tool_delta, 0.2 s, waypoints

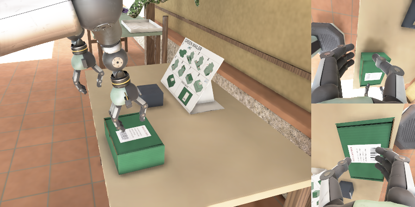R -80 479 776, 17 98 6, -92 18 -34, 60, tips 0 -39 145, 23 38 147, 0 38 147, -23 38 146. L -261 439 981, 15 99 6, 92 -16 35, 45, tips 0 32 145, 23 -30 146, 0 -30 146, -23 -30 146. Base. Camera 631, 1 47 88, 100 -1 0

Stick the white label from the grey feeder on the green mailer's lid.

R530502464500500500501t500500500i500500499m500500500r500500500 L499500500500500500501t500500500i500500500m500501500r500500500 B500500500
